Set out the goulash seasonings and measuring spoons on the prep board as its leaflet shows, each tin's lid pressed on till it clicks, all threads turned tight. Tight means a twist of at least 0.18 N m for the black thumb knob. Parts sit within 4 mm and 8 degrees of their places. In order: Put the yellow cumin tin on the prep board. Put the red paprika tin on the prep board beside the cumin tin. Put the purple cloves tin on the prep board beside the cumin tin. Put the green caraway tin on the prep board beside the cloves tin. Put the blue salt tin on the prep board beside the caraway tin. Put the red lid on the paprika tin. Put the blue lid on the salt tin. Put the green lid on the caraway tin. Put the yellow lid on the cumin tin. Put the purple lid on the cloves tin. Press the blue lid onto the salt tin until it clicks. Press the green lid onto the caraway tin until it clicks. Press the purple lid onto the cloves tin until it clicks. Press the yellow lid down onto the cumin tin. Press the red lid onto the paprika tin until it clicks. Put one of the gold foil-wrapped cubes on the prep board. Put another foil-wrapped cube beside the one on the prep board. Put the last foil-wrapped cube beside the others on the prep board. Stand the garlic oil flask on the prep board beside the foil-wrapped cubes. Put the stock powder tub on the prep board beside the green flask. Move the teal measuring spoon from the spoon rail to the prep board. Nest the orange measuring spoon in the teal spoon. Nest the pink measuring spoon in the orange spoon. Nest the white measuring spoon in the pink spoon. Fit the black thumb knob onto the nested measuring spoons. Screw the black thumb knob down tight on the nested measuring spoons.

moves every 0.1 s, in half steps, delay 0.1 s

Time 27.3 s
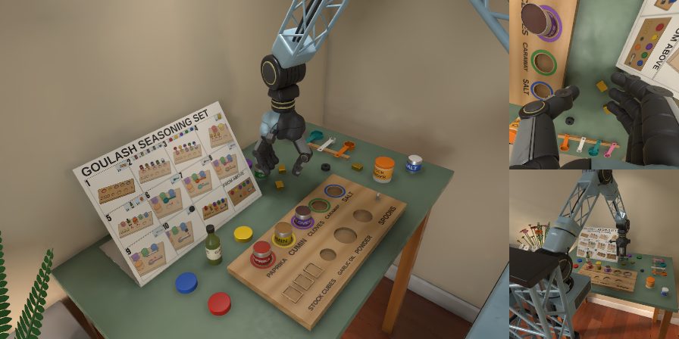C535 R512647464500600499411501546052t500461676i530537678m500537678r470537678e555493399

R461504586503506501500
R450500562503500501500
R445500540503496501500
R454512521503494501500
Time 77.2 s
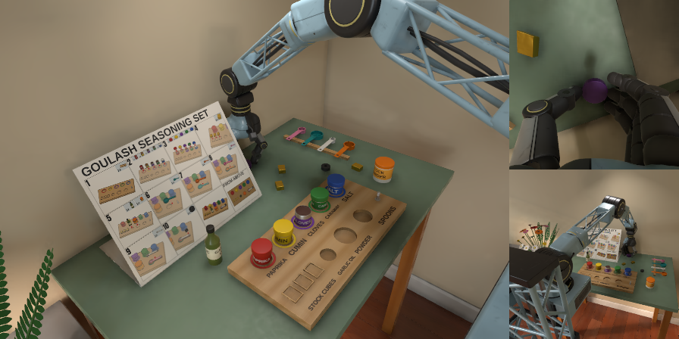C535 R484667497500600501406500466044t500469675i530529677m500536678r470529677e548536421

R507478496500502500500t500506499i500499500r500499500
R520458491500506500500t500503500i500501501m500490499r500501501
R546452476498516501500t500502500i500502501r500502501
R572462460498524501500t500502500m500492499r500502501
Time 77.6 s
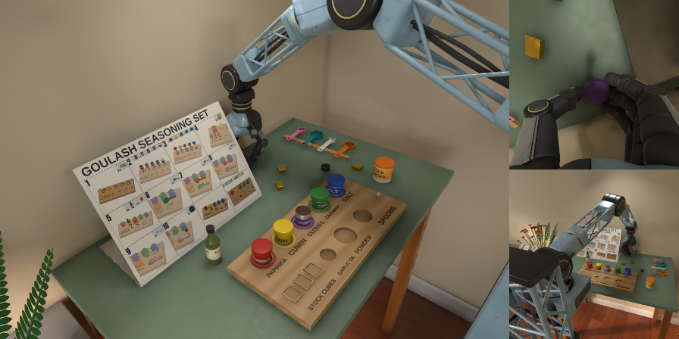C535 R487661495499600501405500469044t500470675i530527677m500537679r470528677e551526420

R588468444498530501500t500501500i500502501m500493499r500502501
R591468429498534501500t500501500m500494499r500502501
R582468413497534499500t500501500i500502500r500502500
R564468398497534499500t500501500i500502500m500495499r500502500
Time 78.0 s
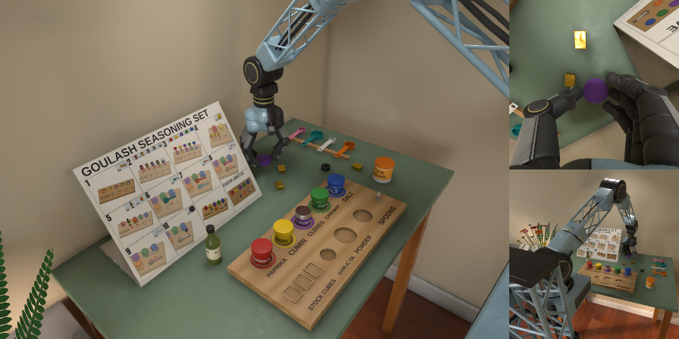C535 R506654482498600501400498492045t500468676i530529678m500536679r470530678e560505412

R545472388499532498500
R532474381498530497500t500501499
R528476379496528497500m500496499
R527478380497530499500
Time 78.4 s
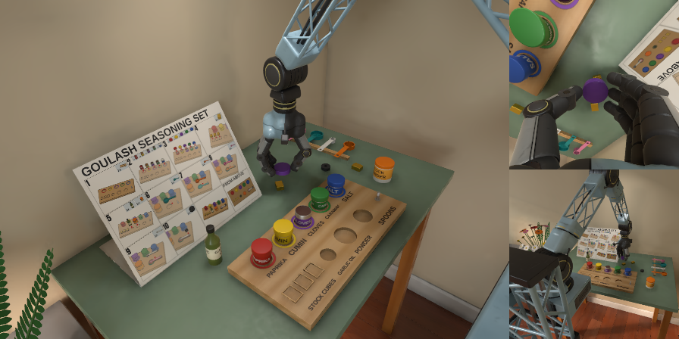C535 R515648457499600501401498516045t500467676i530530678m500535679r470531678e561487397

R525478385499528498500t500504499i500499500m500494499r500499500
R525480392498526497500t500507499i500498500m500492499r500498500
R520486404498524497500t500509498i500497499m500491498r500497499
R518494421499520498500
